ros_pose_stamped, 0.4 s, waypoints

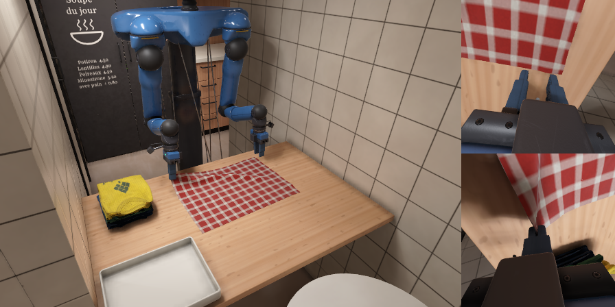R 325 -244 61, 24 -12 -96, 97 1 24, 2. L 315 230 50, 9 0 -100, -99 -4 -9, 31. Base. Camera 1379 -525 829, -75 41 -52, 48 88 1
right_pose: {position: {x: 0.3249, y: -0.2438, z: 0.0609}, orientation: {x: 0.704, y: 0.698, z: 0.042, w: 0.127}}
right_gripper: {position: 0.0020}
left_pose: {position: {x: 0.3151, y: 0.2299, z: 0.0499}, orientation: {x: -0.721, y: 0.691, z: -0.033, w: 0.034}}
left_gripper: {position: 0.0311}
base: {forward: 0.0000, left: 0.0000, turn_left: 0.000}

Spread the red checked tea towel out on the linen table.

right_pose: {position: {x: 0.3252, y: -0.2438, z: 0.0607}, orientation: {x: 0.702, y: 0.699, z: 0.044, w: 0.129}}
right_gripper: {position: 0.0010}
left_pose: {position: {x: 0.3040, y: 0.2302, z: 0.0469}, orientation: {x: -0.722, y: 0.691, z: -0.032, w: 0.033}}
base: {forward: 0.0000, left: 0.0001, turn_left: 0.000}
